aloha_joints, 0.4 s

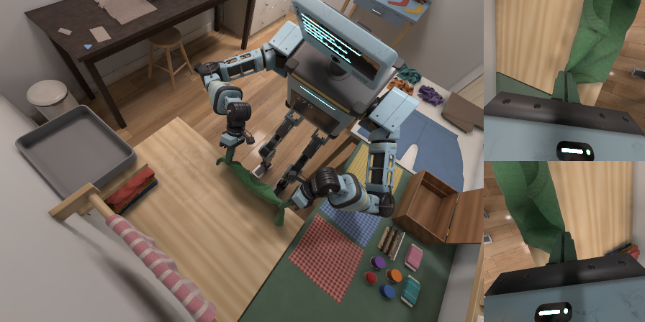R joints 96 37 -62 113 60 -85 -26, 554 -117 916, 42 25 -87, 90 0 44, 3. L joints 83 37 -44 114 56 -93 -37, 556 163 915, 42 -25 -87, -90 -2 -43, 2. Torso joints 373. Base. Camera 916 119 1709, -44 -21 -87, -65 75 14
[1.443, 0.649, -0.768, 1.988, 0.975, -1.618, -0.642, 0.02, 1.678, 0.652, -1.088, 1.970, 1.039, -1.480, -0.461, 0.03, 0.373, 0.000, 0.000, 0.000]

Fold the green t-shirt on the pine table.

[1.444, 0.646, -0.769, 1.978, 0.975, -1.615, -0.647, 0.01, 1.678, 0.649, -1.089, 1.960, 1.039, -1.477, -0.467, 0.05, 0.373, 0.046, 0.000, 0.000]
